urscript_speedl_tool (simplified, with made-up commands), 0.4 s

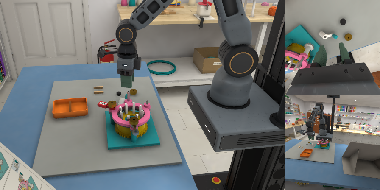R -42 474 884, 1 100 1, 15 -1 99, 38. Base. Camera 573, 1 52 86, 100 -3 0

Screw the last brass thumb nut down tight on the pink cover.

speedl(in_tool([-0.023, 0.129, 0.093, 0.01, -0.01, -1.08]), a=5)
rq_move(152)
set_base([0.000, 0.000, 0.000])
